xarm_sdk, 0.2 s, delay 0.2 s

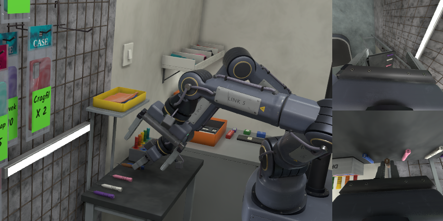R 593 15 42, 71 6 -71, -8 100 0, 14. L 372 432 290, 50 -2 -87, 86 7 50, 110. Base. Camera -66 1416 713, 36 -89 -28, -91 -40 10
right.set_servo_cartesian([592.8, 14.7, 42.5, 179.8, 45.1, -175.7])
right.set_gripper_position(112)
left.set_servo_cartesian([372.5, 432.1, 289.7, 150.1, 2.8, 93.0])
left.set_gripper_position(850)
base.move(0.0, 0.0, 0.0)

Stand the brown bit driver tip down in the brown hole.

right.set_servo_cartesian([583.8, 4.1, 55.5, 172.0, 44.6, -186.7])
right.set_gripper_position(91)
left.set_servo_cartesian([372.4, 432.3, 289.8, 150.0, 2.7, 93.1])
base.move(0.0, -0.1, 0.0)
